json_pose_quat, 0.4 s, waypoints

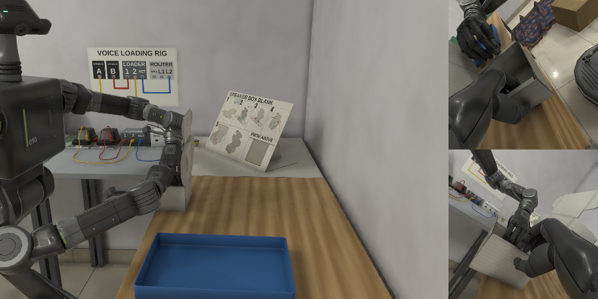R 433 35 90, -3 71 -71, -2 71 71, 17, tips 15 28 124, 21 60 124, 4 61 124, -13 66 122, -27 68 109. L 411 179 40, 1 1 -100, -8 100 1, 3, tips 16 -41 122, 21 -59 124, 5 -60 124, -12 -61 120, -27 -60 110. Base. Camera 769 -998 555, -13 94 -31, 99 14 0
{"right": {"position": [0.433, 0.035, 0.090], "rotation": [0.010, 0.014, -0.923, -0.384], "gripper": 0.017, "thumb": [0.015, 0.028, 0.124], "index": [0.021, 0.060, 0.124], "middle": [0.004, 0.061, 0.124], "ring": [-0.013, 0.066, 0.122], "little": [-0.027, 0.068, 0.109]}, "left": {"position": [0.411, 0.179, 0.040], "rotation": [0.004, -0.039, 0.999, 0.004], "gripper": 0.003, "thumb": [0.016, -0.041, 0.122], "index": [0.021, -0.059, 0.124], "middle": [0.005, -0.060, 0.124], "ring": [-0.012, -0.061, 0.120], "little": [-0.027, -0.060, 0.110]}, "base": [0.000, 0.000, 0.000]}

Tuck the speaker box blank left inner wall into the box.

{"right": {"position": [0.410, -0.022, 0.114], "rotation": [-0.023, -0.058, -0.906, -0.420], "gripper": 0.032, "thumb": [0.015, 0.023, 0.124], "index": [0.021, 0.072, 0.125], "middle": [0.004, 0.071, 0.125], "ring": [-0.013, 0.072, 0.122], "little": [-0.028, 0.074, 0.109]}, "left": {"position": [0.435, 0.181, 0.042], "rotation": [0.002, -0.041, 0.999, 0.007], "gripper": 0.000, "thumb": [0.018, -0.063, 0.112], "index": [0.020, -0.044, 0.119], "middle": [0.005, -0.053, 0.122], "ring": [-0.012, -0.060, 0.120], "little": [-0.027, -0.058, 0.108]}}
